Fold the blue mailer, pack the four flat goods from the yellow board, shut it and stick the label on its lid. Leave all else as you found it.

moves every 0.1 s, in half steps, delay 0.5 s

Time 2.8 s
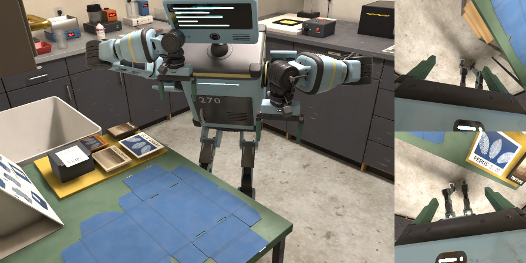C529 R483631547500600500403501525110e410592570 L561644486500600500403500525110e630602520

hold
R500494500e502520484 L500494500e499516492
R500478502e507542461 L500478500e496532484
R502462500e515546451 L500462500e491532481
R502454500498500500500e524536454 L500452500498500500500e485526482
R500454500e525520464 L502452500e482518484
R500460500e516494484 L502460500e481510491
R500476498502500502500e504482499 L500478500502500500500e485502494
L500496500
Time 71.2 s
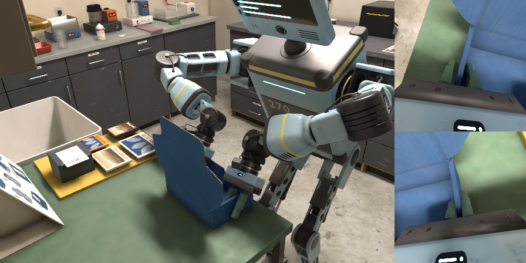C529 R484674485448577463442500581009e472606566 L518674439453576455437507577016e595593422

R465500479500494502500e497494508 L527438506516514482500
R456500474500492502500e499492506 L534442497514528484500
R462500477 L536454481508546485500
R472500486500498500521 L534466467503562490497
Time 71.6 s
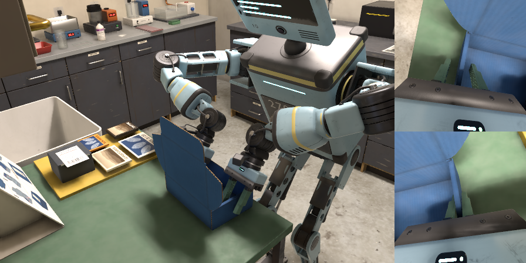C529 R483674485449577462441500581009e472606566 L520666440458584465440503580045e600585421

R483502490500498500500 L533474461501568490500e573534472
L533472461499568490500e563548473
R500492500502500500507 L533474461497570490500e551560475
R506468503507500491500 L533474459497572492500e539566478
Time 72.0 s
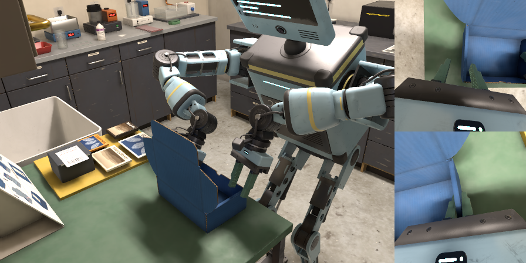C529 R476674480450577460437500578009e471605567 L526654440464591479453502588045e609580420

R513446506514500484503 L535472459499572490500e524548487
R520434515517500479500 L538470456499574490497
R524430529522494481500 L535470461499570492500
R522444559526476496500e502450542 L521484477499542494500
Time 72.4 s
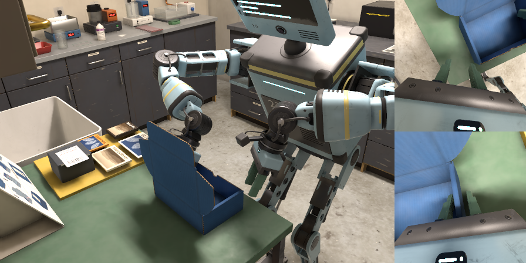C529 R474674479451578460436500577037e471605567 L534647431466594500509504600042e628590413

R518460586528456512500 L505496493498514498500
R513474609530442524500
R506482618529434532500 L498500502
R494488618529430536500
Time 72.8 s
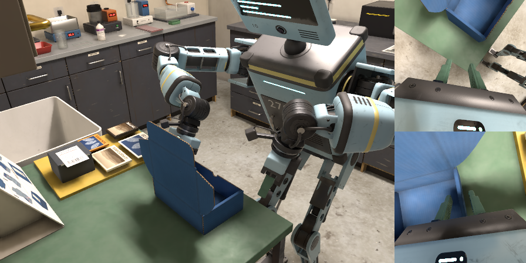C529 R478660482463588469434498575040e472595570 L542640422476596515559502581039e632596411

R479494614529432536500e511502624
R456504603529434534500e518518633
R439510595529436532500e527540638
R433512584524440529500e538554630
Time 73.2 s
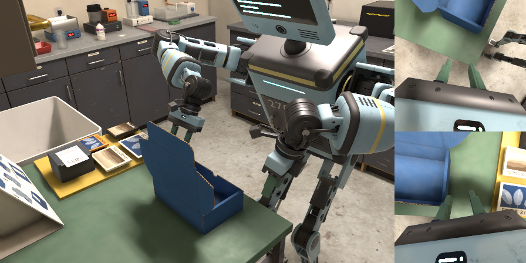C529 R480654501461588473415477547040e472589582 L542640421478596516564502577039e632596411

R436514578522444527500e546570625
R441518573519454524500e549582608
R441532573514470516500e553576590
R450536561507484509500e547556564
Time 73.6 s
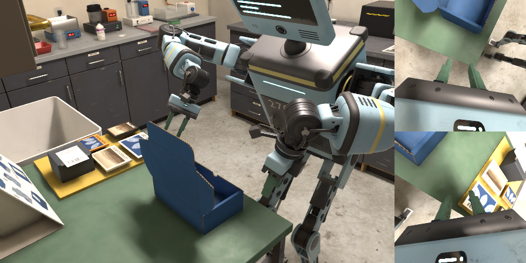C529 R473653525453582468414449494040e474590610 L542640422478596516564502577039e631596411

R469522537503494506500e529528536
R488508516e512510512
Re503502504
hold
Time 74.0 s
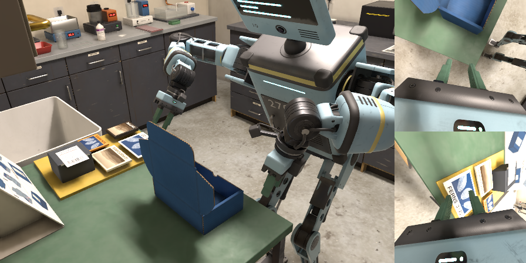C529 R460657541451579462434438457040e483605637 L542640422478596516564502577039e631596411

hold
R500502500
hold
R500510502497500505488
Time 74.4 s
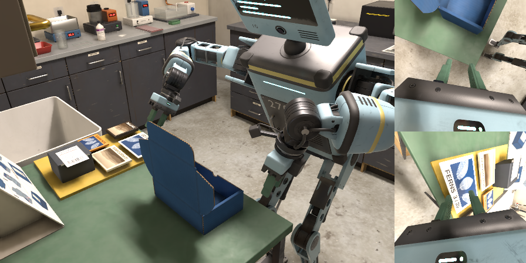C529 R454661548450578461439437452040e490612646 L542640422478596516564502577039e631596411

R505532507488500516500
R510548511481500525489
R507548509481500525500
R502538500485498520500
R493522491
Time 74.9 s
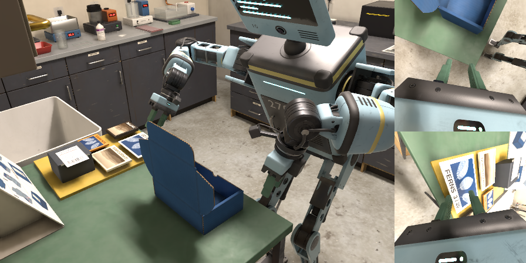C529 R454661548450577461439437453040e490612646 L542640422478596516564502577039e631597411

R484510488
R480502485
R482500486500500500478
hold
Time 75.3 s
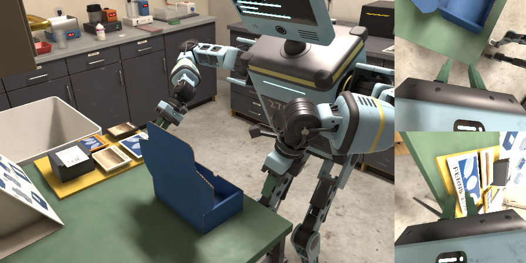C529 R455670550439563453450422461022e495617651 L542640422478596516564502577039e631597411

R496498499
R500498500
hold
hold
